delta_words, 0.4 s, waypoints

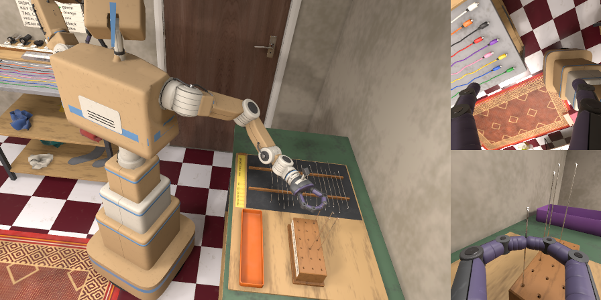R 418 862 659, 47 0 -88, -88 -1 -47, 0, tips 0 -6 129, 0 6 130. L -597 785 1540, 0 100 0, 88 0 -47, 126, tips 0 75 146, 0 -74 147. Base. Camera 1030, 6 68 73, 100 -9 0

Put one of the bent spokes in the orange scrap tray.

R right 0 open 9t500493501i500506500 L right 0 tipaway 0
